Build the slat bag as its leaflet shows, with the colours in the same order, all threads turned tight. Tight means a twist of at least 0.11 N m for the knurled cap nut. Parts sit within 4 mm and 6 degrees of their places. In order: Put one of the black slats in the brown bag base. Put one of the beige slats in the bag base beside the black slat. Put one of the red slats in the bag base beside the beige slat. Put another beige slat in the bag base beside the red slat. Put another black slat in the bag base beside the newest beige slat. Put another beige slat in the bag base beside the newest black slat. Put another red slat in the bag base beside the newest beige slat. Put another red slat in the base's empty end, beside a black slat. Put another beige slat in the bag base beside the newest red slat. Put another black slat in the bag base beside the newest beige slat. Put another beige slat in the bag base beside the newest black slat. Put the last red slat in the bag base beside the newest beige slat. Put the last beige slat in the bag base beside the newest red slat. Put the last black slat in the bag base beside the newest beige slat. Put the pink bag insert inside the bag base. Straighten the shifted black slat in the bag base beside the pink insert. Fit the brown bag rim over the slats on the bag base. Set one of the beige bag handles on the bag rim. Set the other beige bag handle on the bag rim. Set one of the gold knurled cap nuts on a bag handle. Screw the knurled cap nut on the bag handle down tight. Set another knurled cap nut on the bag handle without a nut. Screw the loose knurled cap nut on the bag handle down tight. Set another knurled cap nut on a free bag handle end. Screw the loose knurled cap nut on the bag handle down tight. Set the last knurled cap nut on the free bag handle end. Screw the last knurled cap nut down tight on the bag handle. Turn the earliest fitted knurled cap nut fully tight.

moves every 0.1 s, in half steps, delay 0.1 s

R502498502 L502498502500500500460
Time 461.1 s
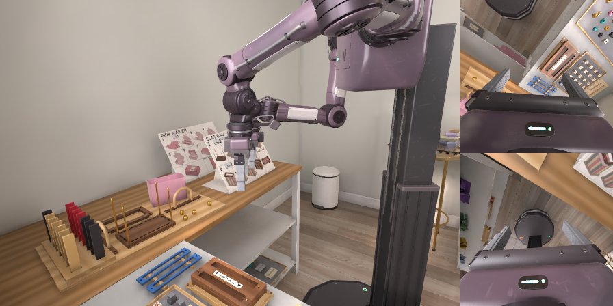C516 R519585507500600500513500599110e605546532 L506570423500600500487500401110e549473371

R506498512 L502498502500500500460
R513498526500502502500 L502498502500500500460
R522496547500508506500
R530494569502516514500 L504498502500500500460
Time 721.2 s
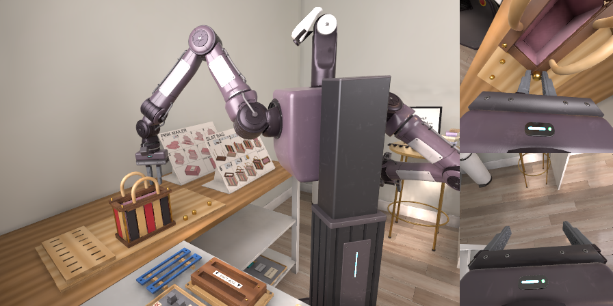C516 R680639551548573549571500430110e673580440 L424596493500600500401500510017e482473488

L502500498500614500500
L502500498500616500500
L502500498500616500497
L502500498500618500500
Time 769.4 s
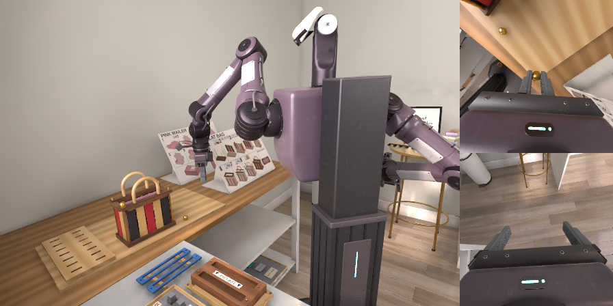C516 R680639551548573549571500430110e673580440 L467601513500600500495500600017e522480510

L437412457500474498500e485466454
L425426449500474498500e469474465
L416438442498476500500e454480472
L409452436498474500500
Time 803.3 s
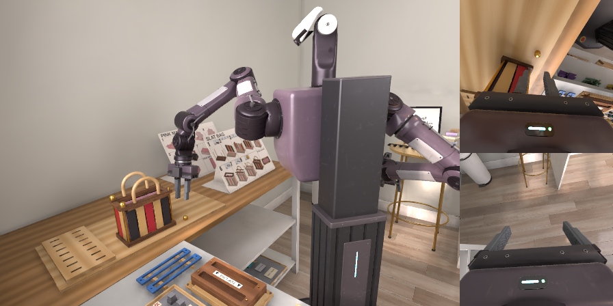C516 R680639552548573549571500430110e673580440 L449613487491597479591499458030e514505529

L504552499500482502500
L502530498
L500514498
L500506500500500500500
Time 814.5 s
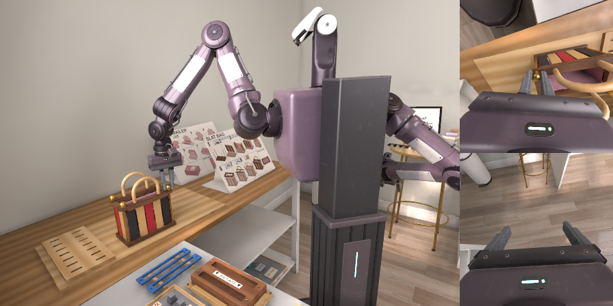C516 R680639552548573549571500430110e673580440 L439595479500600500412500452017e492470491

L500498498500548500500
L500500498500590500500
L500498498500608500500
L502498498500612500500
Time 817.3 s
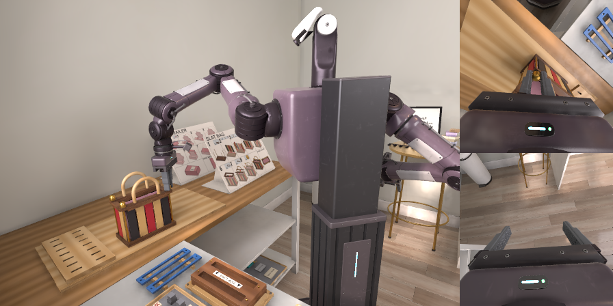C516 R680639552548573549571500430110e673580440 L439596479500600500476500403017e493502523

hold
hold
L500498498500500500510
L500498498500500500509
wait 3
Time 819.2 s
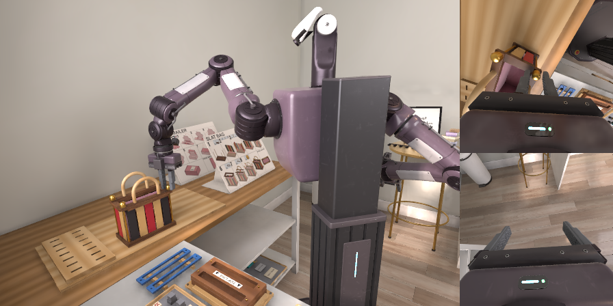C516 R680639552548573549571500430110e673580440 L439596479500600500596500472026e493493518

L502498498500388500500
L500498498500386500500e502472477
L500500498500386500500
L502500498500386500500
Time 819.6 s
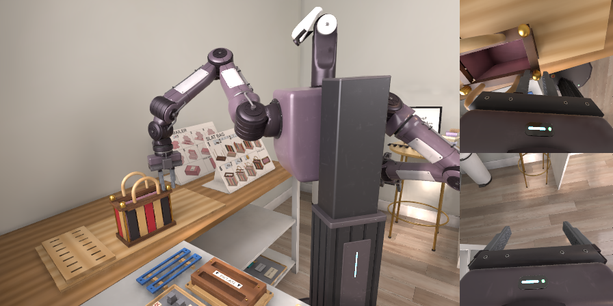C516 R680639552548573549571500430110e673580440 L439596479500600500585500553026e493487513

L500498498500386502500
L500498500500388502500e503474475
L500498500500388500500
L502500498500386500500
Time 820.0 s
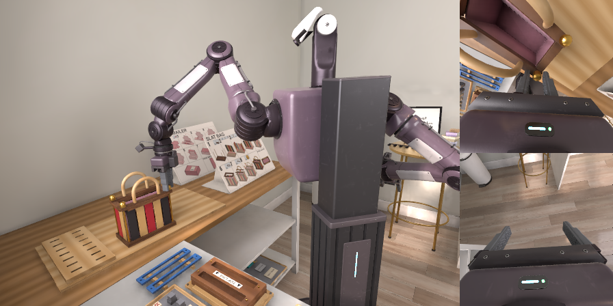C516 R680639552548573549571500430110e673580440 L439596479500600500525500597026e493482508

L499500496500386500500
L500498498500388500500e498476470
L500498500500388500500
L502500498500386500500
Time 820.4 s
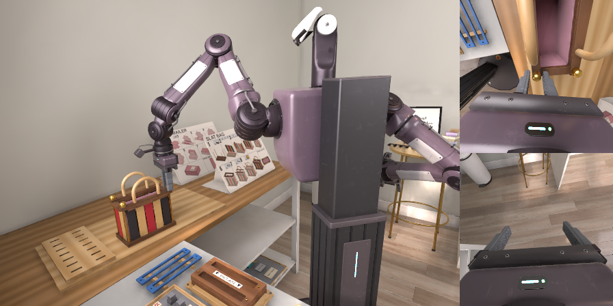C516 R680639552548573549571500430110e673580440 L439596479500600500435500576026e493477503

L502500498500386500500
L502498498500386500500e498480468
L502498498500388500500
L500500498500396500500
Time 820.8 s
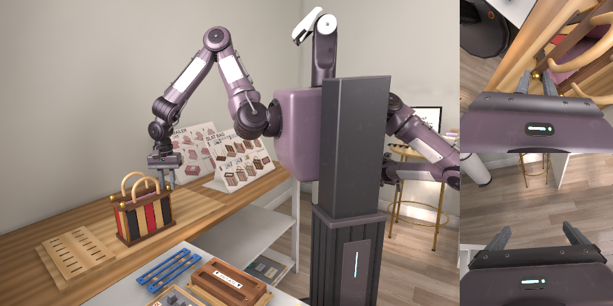C516 R680639552548573549571500430110e673580440 L439596479500600500400500500026e493473496

L500500498500436500500
L500498500500476500500
hold
hold
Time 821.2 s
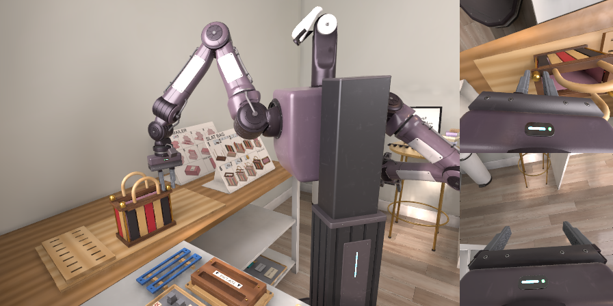C516 R680639551548573549571500430110e673580440 L439596479500600500412500452026e492471492

L502500498500502500474
L502500498500510500500
L500500498500548500500
L500500498500590500500e504512520
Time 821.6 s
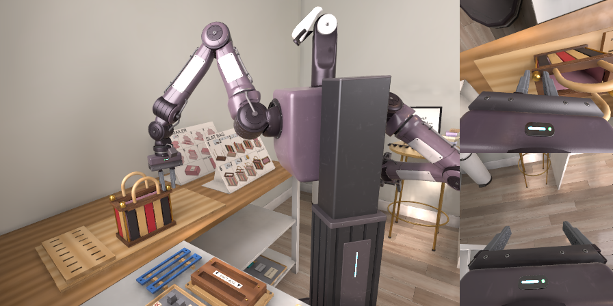C516 R680639552548573549571500430110e673580440 L439596479500600500412500453026e492471493

L500498498500610500500
L500498498502612500500
L502498498500612500500
L502498498500614500500
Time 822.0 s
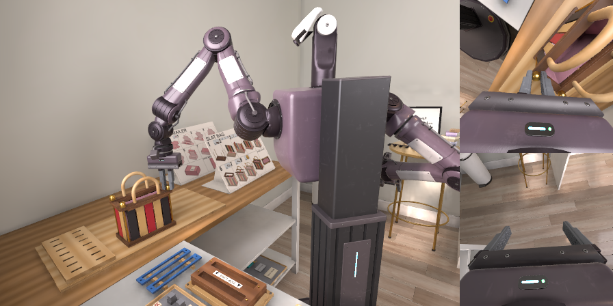C516 R680639552548573549571500430110e673580440 L439596479500600500404500527017e493474498

L502498498500614500500e501518526
L502498498500612500500
L502498498500612500500
L502498498500614500500
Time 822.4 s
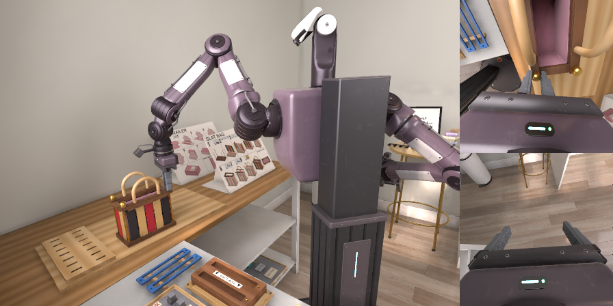C516 R680639551548573549571500430110e673580440 L439596479500600500458500591017e493479505

L502498500500614500500e502520522
L502498498500612500500
L502498498500612500500
L502498498500614500500
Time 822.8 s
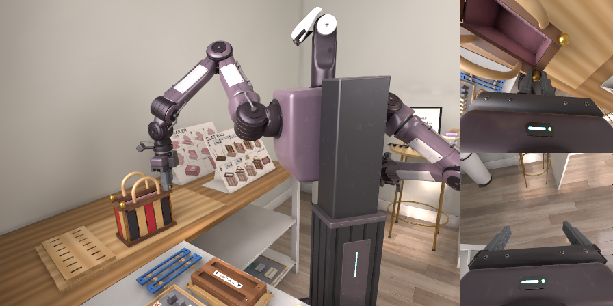C516 R680639551548573549571500430110e673580440 L439596479500600500541500591017e493484510

L500498498500614500500e500522520
L500498498500612500500
L500498498500614500500
L500500498500614500500e499524516
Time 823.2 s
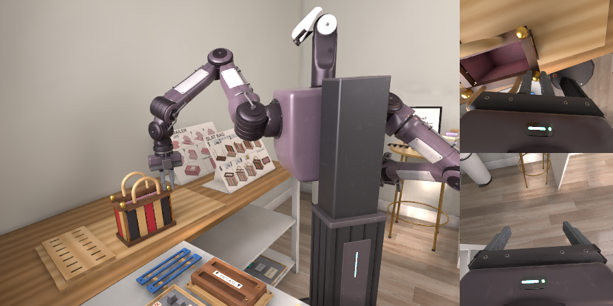C516 R680639552548573549571500430110e673580440 L439596479500600500592500539017e493489515

L500500498500612500500
L500498498500612500500
L497498496500614500500e499522514
L497500496500612500500
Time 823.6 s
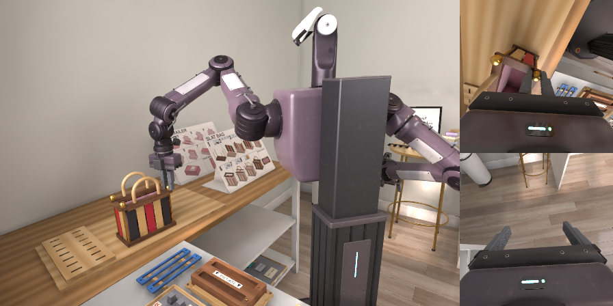C516 R680639552548573549571500430110e673580440 L439596479500600500585500447017e493495519

L499500496500612500500
L500498498500614500500
L500498498500614500500e500520510
L500498498500606500500
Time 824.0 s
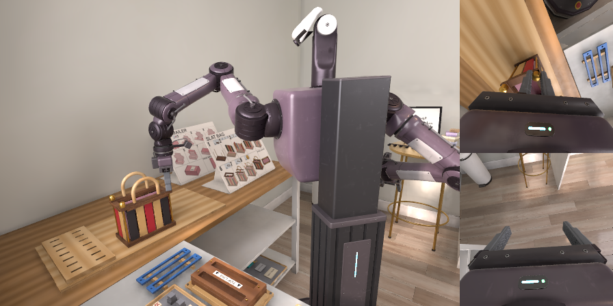C516 R680639552548573549571500430110e673580440 L439596479500600500516500401017e493501522

L500498498500566500500
hold
hold
hold
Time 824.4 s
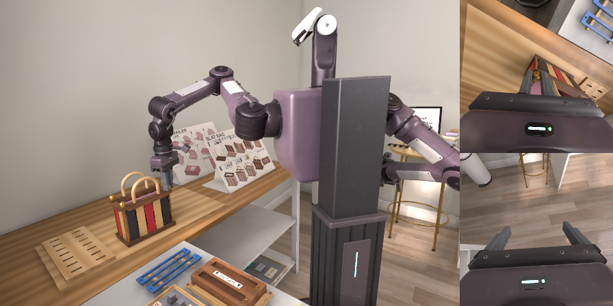C516 R680639552548573549571500430110e673580440 L439596479500600500466500406017e492503523

L500498498500500500510
L500498498500500500509
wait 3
L502500498
L502500498500474500500
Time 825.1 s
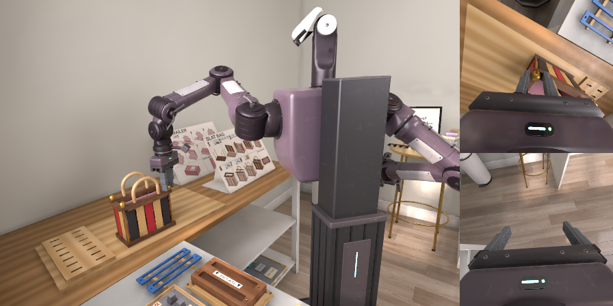C516 R680639551548573549571500430110e673580440 L439596479500600500466500406026e492503523

L502500498500430500500
L502500498500398500500e502476489
L502498498500388500500
L500498498500386500500
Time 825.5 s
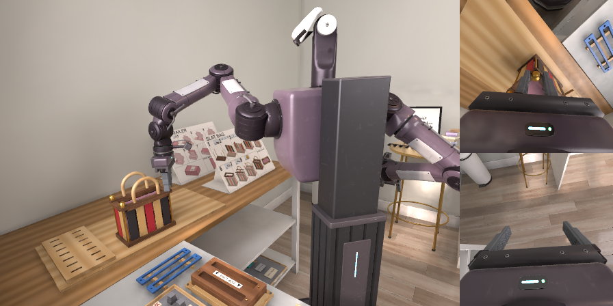C516 R680639552548573549571500430110e673580440 L439596479500600500510500401026e493500522

L500500498500386500500e503474485
L500500498500388500500
L502498498500386502500
L502498498500386502500e503474483
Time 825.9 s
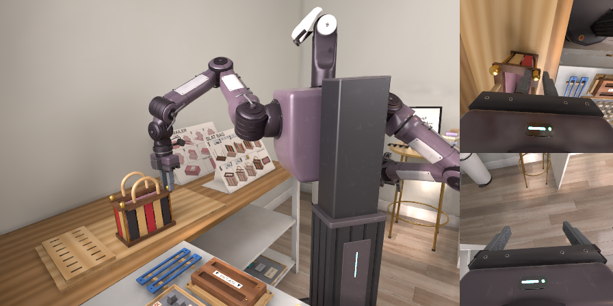C516 R680639552548573549571500430110e673580440 L439596479500600500582499442026e493495519

L500498500500388500500
L500500498500388500500
L500500498500386500500
L502500498500386500500e502472477
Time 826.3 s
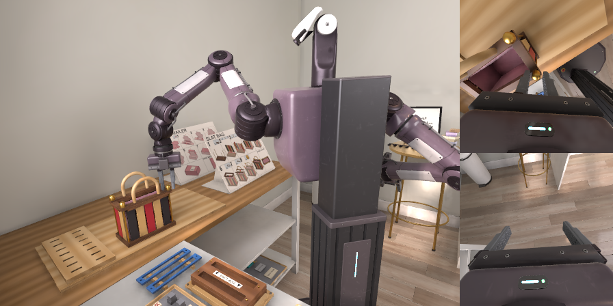C516 R680639551548573549571500430110e673580440 L439596479500600500597500524026e493490516

L502498498500388500500
L502498498500388500500
L500498498500388500500
L500500500500386502500e501476475
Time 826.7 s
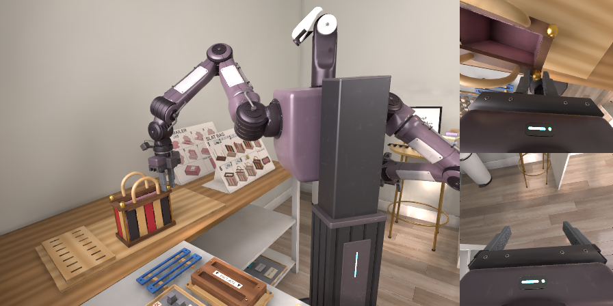C516 R680639552548573549571500430110e673580440 L439596479500600500555500584026e493484511

L500500498500386502500
L500498498500386500500
L502498498500388500500e501478471
L500500498500388500500
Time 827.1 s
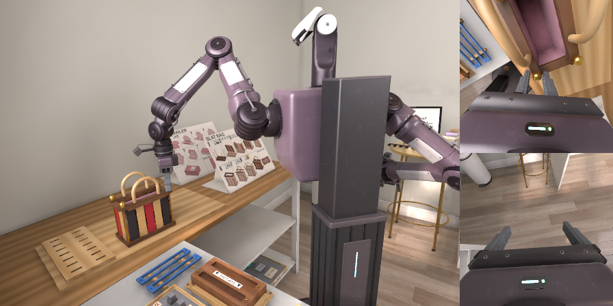C516 R680639551548573549571500430110e673580440 L439596479500600500462500593026e493479505

L500500498500386500500
L500498500500386500500
L502498500500388500500e498480468
L502500498500388500500
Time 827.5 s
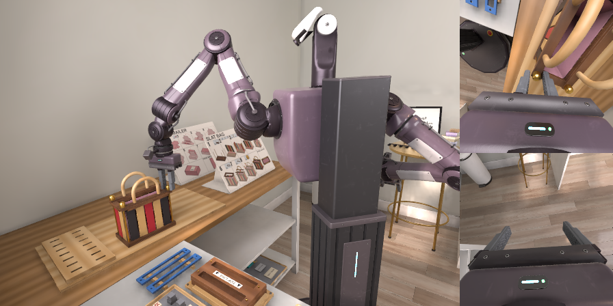C516 R680639551548573549571500430110e673580440 L439596479500600500405500532026e493475499

L502500498500386500500
L500498498500412500500
L500498498500458500500
hold
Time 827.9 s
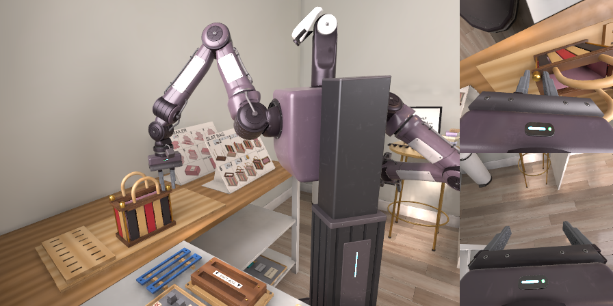C516 R680639551548573549571500430110e673580440 L439596479500600500410500456026e492471493

hold
L500500498500500500474
hold
hold
hold
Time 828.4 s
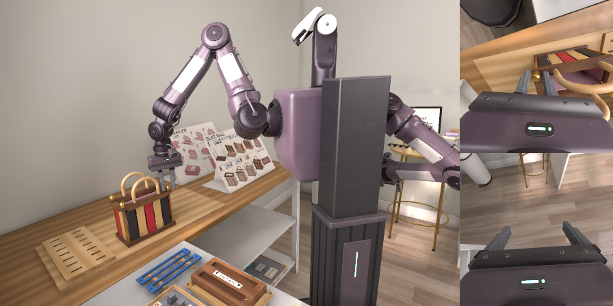C516 R680639552548573549571500430110e673580440 L439596479500600500412500452026e492471493

L502498500
hold
L502498498502508500500
L502498498500548500500
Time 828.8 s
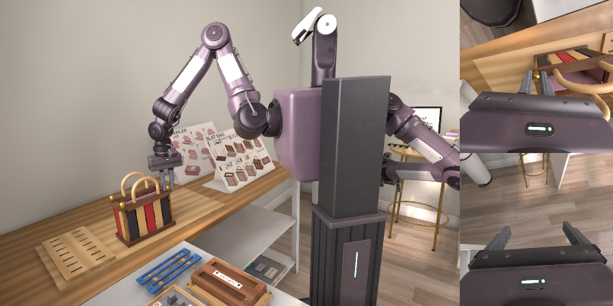C516 R680639551548573549571500430110e673580440 L439596479500600500412500452017e492471493

L502498498500590500500e504512524
L502498500500610500500
L502498500500612500500
L502498500500612500500
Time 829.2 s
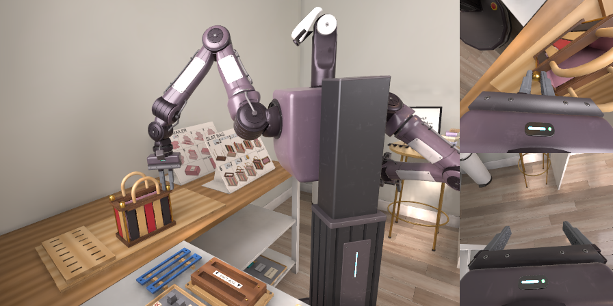C516 R680639552548573549571500430110e673580440 L439596479500600500400500506017e492474497

L502498498500614500500e503518526
L502498498500614500500
L504498497500612500500
L504498497500614500500
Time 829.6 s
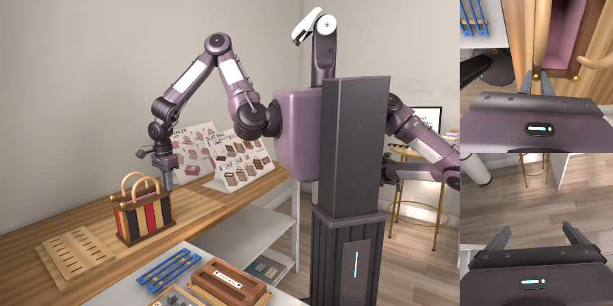C516 R680639552548573549571500430110e673580440 L439596479500600500431500573017e493478503

L502498498500614500500e500520524
L502498498500612500500
L502498498500612500500
L502498498500614500500
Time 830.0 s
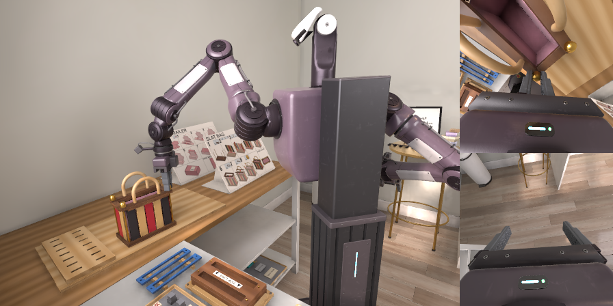C516 R680639551548573549571500430110e673580440 L439596479500600500520500598017e493483509

L500498498500614500504e500522520
L500498498500612500500
L500498498500612500500
L500498498500614500500e501522518
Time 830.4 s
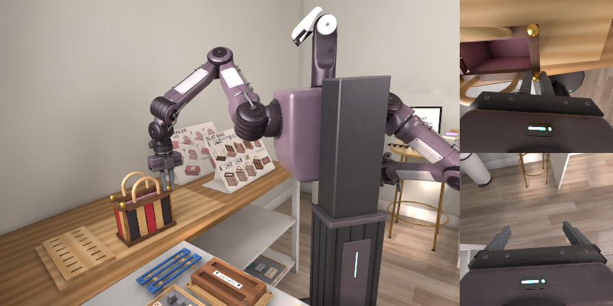C516 R680639552548573549571500430110e673580440 L439596479500600500587500549017e493488514

L500498498500614500500
L499498496500612500500
L499498496500612500500e499522514
L498500498500614500500
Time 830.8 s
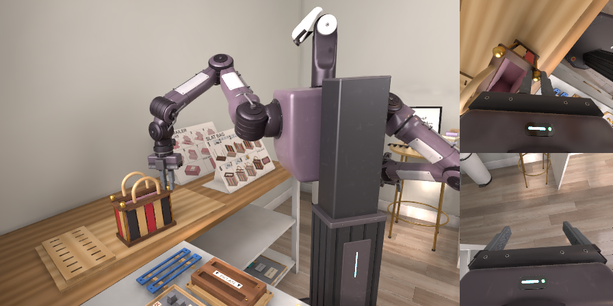C516 R680639552548573549571500430110e673580440 L440596479500600500594500466017e493494518

L498500498500614500500
L497498496500614500500
L497498496500614500500e500520512
L497500496500612502500
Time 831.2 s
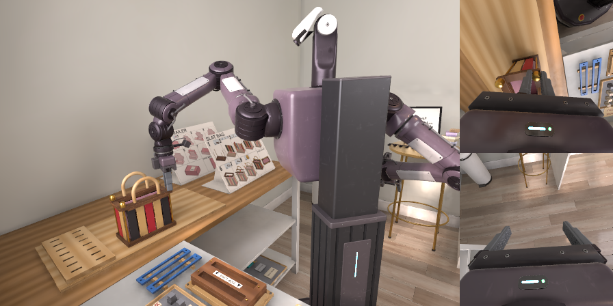C516 R680639552548573549571500430110e673580440 L440596479500600500546500411017e492500522

L500498498500606502500
L500498498500566500500
hold
hold
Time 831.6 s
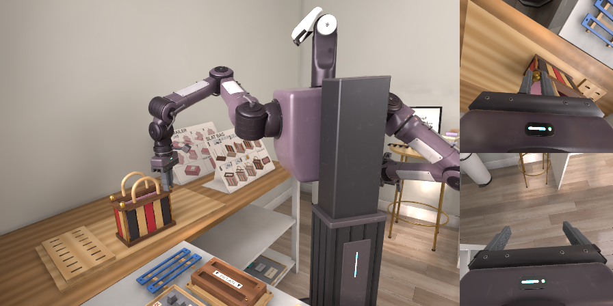C516 R680639552548573549571500430110e673580440 L439596479500600500467500406017e492504524

L500498498500500500500
L500498498500500500510
L500498498500500500509
hold
hold
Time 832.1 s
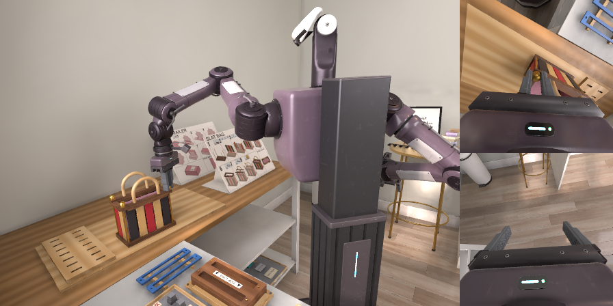C516 R680639551548573549571500430110e673580440 L439596479500600500466500406019e492504524

L502500498500492500500
L502500498500452500500e503486493
L502500498500410500500
L500498498500392500500
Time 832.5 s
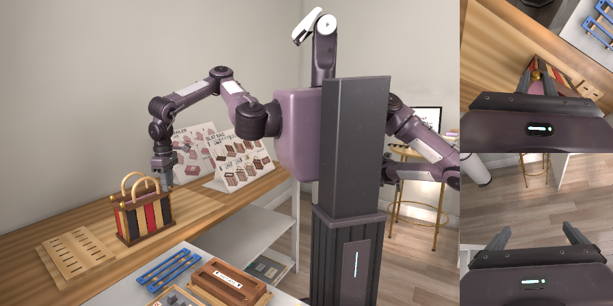C516 R680639552548573549571500430110e673580440 L439596479500600500480500402026e492502523

L500498498500388500500e504474489
L500500498500388500500
L502500498500386500500
L502498498500386500500e503474485
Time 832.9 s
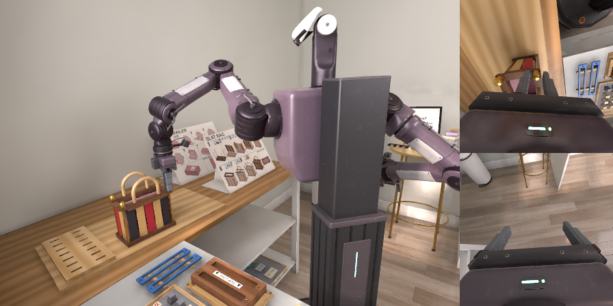C516 R680639551548573549571500430110e673580440 L439596479500600500559500419026e493497520

L502498498500388500500
L500500498500388500500
L500500498500386500500e503474481
L500498498500386502500
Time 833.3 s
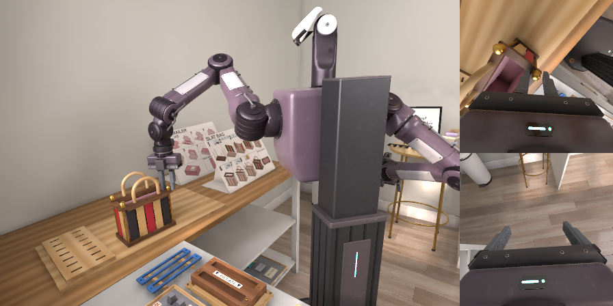C516 R680639551548573549571500430110e673580440 L439596479500600500598500481026e493492517

L502498498500386500500
L502498498500388500500e502474479
L500500500500388500500
L500500500500386500500
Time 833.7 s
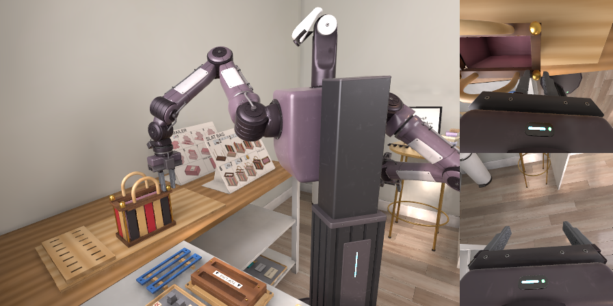C516 R680639552548573549571500430110e673580440 L439596479500600500571500570026e493486512

L500500498500386500500
L502498498500388500500e501474475
L502498498500388500500
L500498498500386500500
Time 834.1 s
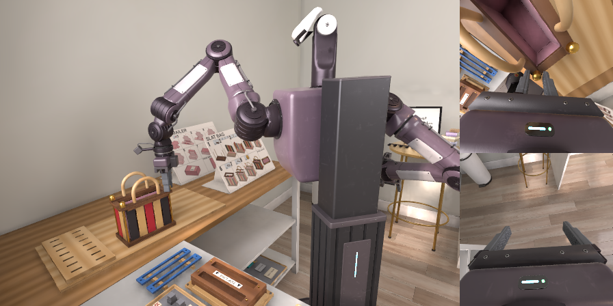C516 R680639552548573549571500430110e673580440 L439596479500600500494500600026e493481507

L500500498500386500500e499478472
L500500500500388500500
L502498498500388500500
L502498498500386500500
